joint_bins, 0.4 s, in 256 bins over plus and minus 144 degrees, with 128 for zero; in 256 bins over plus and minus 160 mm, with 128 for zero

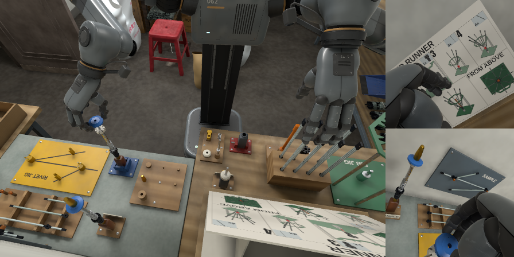R joints 68 102 -70 128 61 -74 89, 547 -380 305, 1 -1 -100, 79 -62 1, 32, tips 16 20 123, 26 69 125, 6 69 125, -14 43 57. L joints 69 60 -39 115 63 -97 60, 590 142 429, 0 0 -100, -100 0 0, 96, tips 17 13 122, 29 -106 123, 6 -107 125, -18 -107 121. Torso joints 639. Base. Camera 887 -69 778, -58 -6 -82, -8 100 -1

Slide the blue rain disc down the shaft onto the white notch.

127 128 127 128 126 129 129 46 128 128 128 128 128 128 128 128 128 128 128 128 128 128 128 128 128 128 128 255 128 128 128 128 128 128 128 128 128 128 128 128 128 128 128 128
